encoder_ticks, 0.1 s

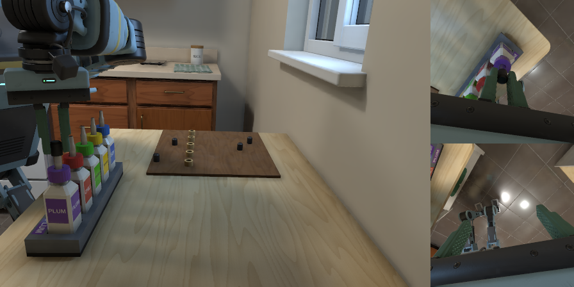R joints 153 62 -79 124 -56 111 -110, 358 -279 1041, 0 0 -100, 0 -100 0, 110. L joints 139 -3 -86 62 101 -100 -139, 553 -57 966, 0 0 -100, -42 -91 0, 17. Torso joints 294. Base. Camera 1062 -317 1153, -56 76 -32, 80 60 4
3793,2757,1152,3459,1410,3316,793,110,3630,2019,1073,2752,3200,912,469,17,294,0,0,2048

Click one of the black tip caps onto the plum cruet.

3793,2757,1152,3459,1410,3316,793,110,3627,2019,1073,2753,3199,914,470,7,294,0,0,2048
